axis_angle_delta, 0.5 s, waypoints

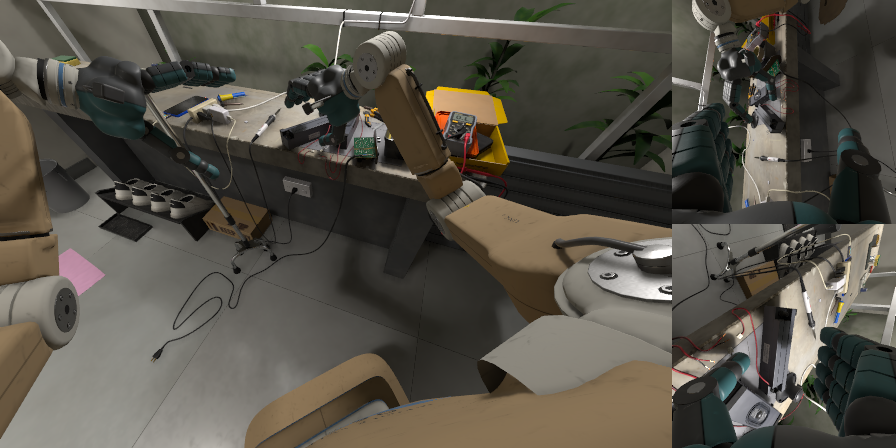R 754 -242 88, 72 24 -65, 61 23 76, 99, tips 0 -64 180, 43 61 183, 14 61 183, -14 61 183, -43 61 183. L 674 12 159, 10 -84 -54, -46 44 -77, 156, tips 0 96 181, 43 -93 184, 14 -93 184, -14 -93 184, -43 -93 184. Camera 160 -33 390, 57 -27 -78, -42 -91 0

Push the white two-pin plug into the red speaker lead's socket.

right position: -0.4 0.8 -0.1; rotation: 0.04 0.02 1.00 17.0; gripper: 9.9; thumb: 0.0 0.0 -0.1; index: 0.0 0.0 0.0; middle: 0.0 0.0 0.0; ring: 0.0 0.0 0.0; little: 0.0 0.0 0.0
left position: 0.0 0.0 0.0; rotation: -0.66 -0.45 -0.60 0.2; thumb: 0.0 0.1 0.0; index: 0.0 -0.1 0.0; middle: 0.0 -0.1 0.0; ring: 0.0 -0.1 0.0; little: 0.0 -0.1 0.0
